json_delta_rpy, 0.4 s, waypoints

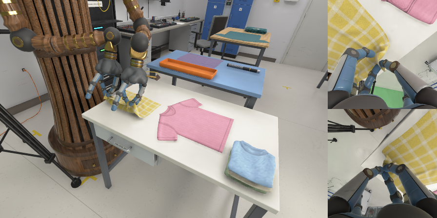R 409 54 780, 11 -27 -96, 93 38 0, 0, tips 0 -8 181, 17 0 180, 0 9 180, -116 0 177. L 563 113 780, 11 -27 -96, 93 38 0, 0, tips 0 -1 176, 43 0 179, 1 -19 175, -116 0 177. Base. Camera 1191 -205 1231, -63 53 -57, 61 79 6

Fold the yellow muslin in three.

{"right": {"position": {"x": -5.0, "y": 10.3, "z": -1.0}, "rotation": {"roll": -10.3, "pitch": -3.8, "yaw": 0.4}, "thumb": {"thumb_x": 0.0, "thumb_y": 29.6, "thumb_z": -21.9}, "index": {"index_x": -2.9, "index_y": 0.3, "index_z": -0.9}, "middle": {"middle_x": 0.1, "middle_y": -40.4, "middle_z": -31.8}, "ring": {"ring_x": 0.3, "ring_y": 0.0, "ring_z": 0.2}}, "left": {"position": {"x": -2.9, "y": 7.9, "z": -1.1}, "rotation": {"roll": -10.3, "pitch": -4.1, "yaw": 0.8}, "thumb": {"thumb_x": 0.0, "thumb_y": -19.8, "thumb_z": -16.1}, "index": {"index_x": 0.9, "index_y": 0.0, "index_z": 0.8}, "middle": {"middle_x": -0.2, "middle_y": 28.4, "middle_z": -19.0}, "ring": {"ring_x": 0.7, "ring_y": 0.0, "ring_z": 0.4}}, "base": {"forward": 0.2, "left": 0.0, "turn_left": 0.0}}
